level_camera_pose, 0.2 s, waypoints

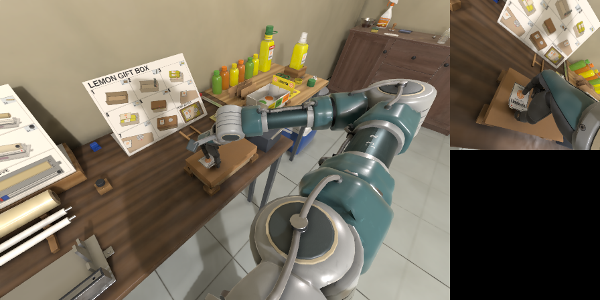R -51 478 430, 5 100 -3, -60 6 80, 30, tips 13 9 124, 15 63 124, 7 43 69, -10 40 62, -21 39 56. Base. Head -56 45. Camera 561, 0 71 70, 100 0 0
R487619358505600497440506580030t500500500i500500500m500500500r500500500l500500500 B500500500 E500500

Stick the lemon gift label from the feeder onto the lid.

R487620358506600497440506580034t499498500i499503501r500500501l500500501 E501500
